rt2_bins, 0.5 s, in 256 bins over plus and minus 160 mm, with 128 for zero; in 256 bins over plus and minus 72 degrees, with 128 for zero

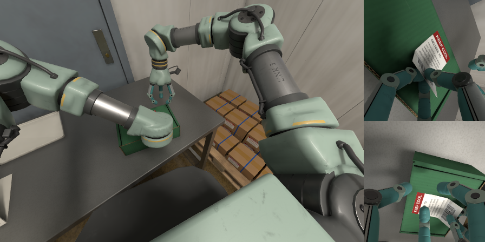R 572 -150 139, -5 10 -99, -96 28 8, 44, tips 0 -30 147, 26 15 147, -26 15 147. L 479 -72 104, 72 -3 -69, 70 2 72, 0, tips 0 8 144, 5 -3 143, -6 -4 143. Base. Camera 98 -35 526, 60 -28 -75, -42 -91 0

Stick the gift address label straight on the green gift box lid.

0 130 137 127 121 124 149 176 128 128 128 128 128 128 128 128 128 128 128 128 128 128 128 255 128 128 128 128 128 128 128 128 128 128 128 128
